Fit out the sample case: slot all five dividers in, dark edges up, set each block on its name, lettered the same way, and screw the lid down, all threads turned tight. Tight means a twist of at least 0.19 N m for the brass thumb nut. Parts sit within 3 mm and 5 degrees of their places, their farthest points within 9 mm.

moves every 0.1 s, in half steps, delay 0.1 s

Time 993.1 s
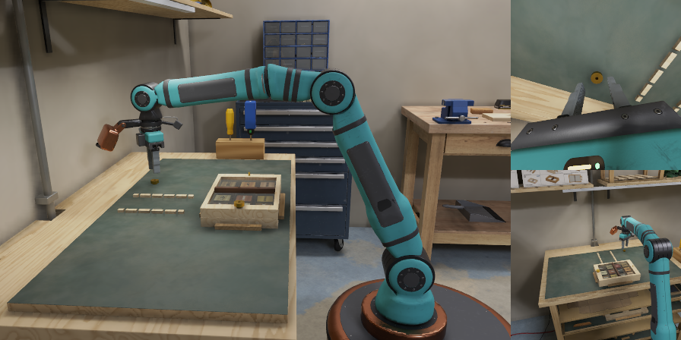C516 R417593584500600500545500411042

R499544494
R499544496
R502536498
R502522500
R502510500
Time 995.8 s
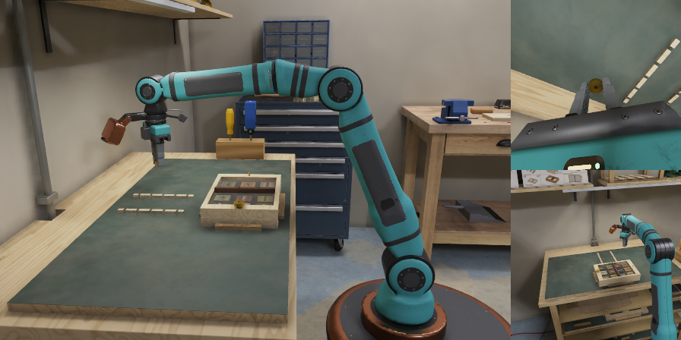C516 R423586581500600500559501419025

R630488465500394498500
R631498462500392498500
R631498462500392498500
R631498464500390498500
R631498464500390498500
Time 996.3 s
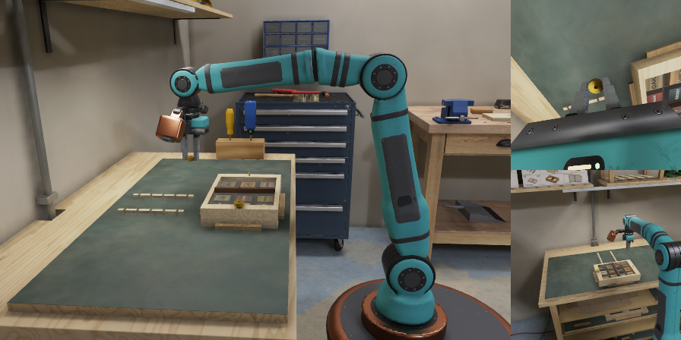C516 R453582573499600500600501494025

R629500463500392498500
R629504463500392498500
R627508463500394498500
R616514468500404498500
R599516473500420498500
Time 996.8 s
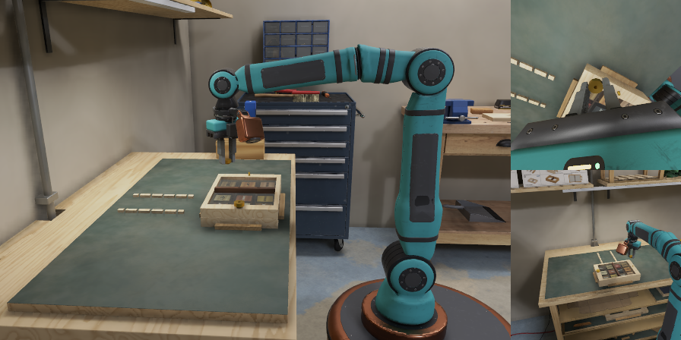C516 R481583565499600500572500570025

R566514482500446498500
R537510490500470500500
R513504495500488500500
hold
hold
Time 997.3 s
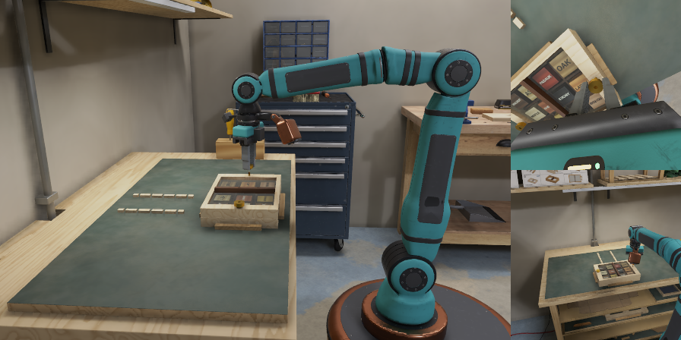C516 R492586562500600500546500589025

hold
R502502500
R502506500
R502512500
R502514500
R502516500
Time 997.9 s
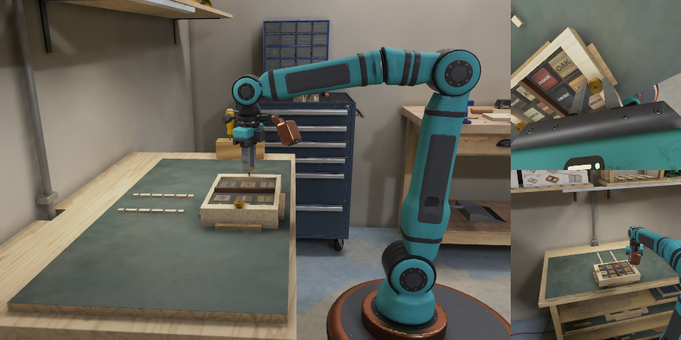C516 R492587561500600500546500589025

R502514500
R502510500
hold
R502502500
hold
hold
R502498500
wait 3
R502500500500544500500
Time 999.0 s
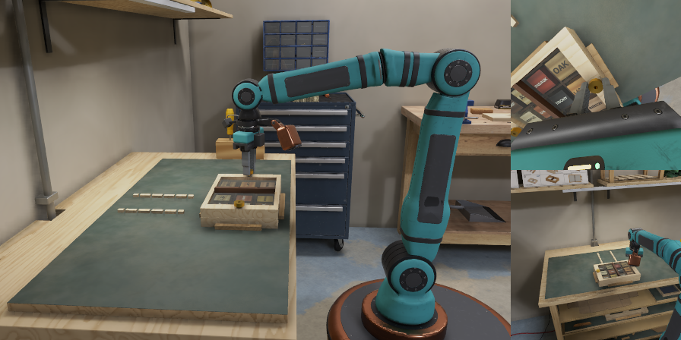C516 R492590562500600500546500589025

R502500500500588500500
R502502500500624500500
R502502500500634500500
R502502500500636500500
R502502500500634500500
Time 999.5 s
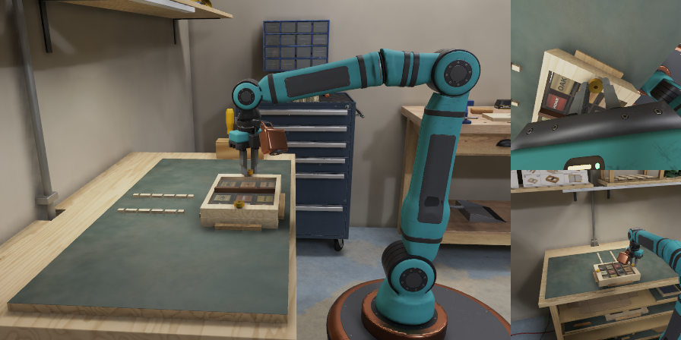C516 R492590561500600500593500536025

R502502500500634500500
R502502500500636500500
R502502500500638500500
R502502500500638500500
R502502500500638500500
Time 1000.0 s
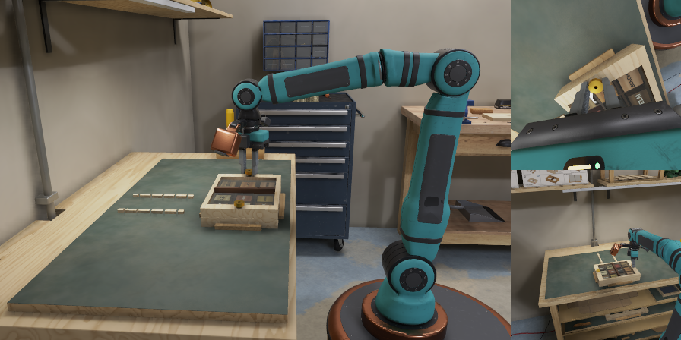C516 R492590561500600500579500439025

R502502500500638500500
R502502500500638500500
R502502500500638500500
R502502500500638500500
R502502500500638500500
